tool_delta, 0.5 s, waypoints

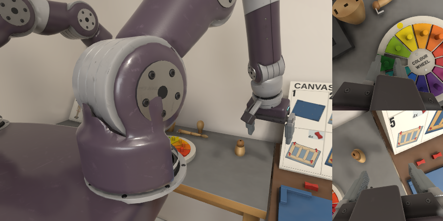R 300 248 555, 30 90 31, 73 -1 -68, 94. L -58 333 785, 36 91 22, 34 10 -94, 31. Base. Camera 383, -1 29 96, 100 2 0

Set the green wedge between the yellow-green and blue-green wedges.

R500500500500500500501 L497501508500500500500 B500500500
